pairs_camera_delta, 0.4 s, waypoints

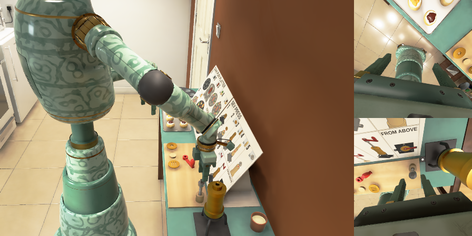R 97 207 1112, -4 86 50, 19 50 -85, 40. L -148 -55 1539, -4 86 51, 51 45 -73, 110. Base. Camera 881, 4 -86 -51

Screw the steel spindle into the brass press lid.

R: position x=-5 y=+40 z=+24 | L: position x=+0 y=+0 z=+0 | base forward=+0 left=+0 turn_left=+0.0
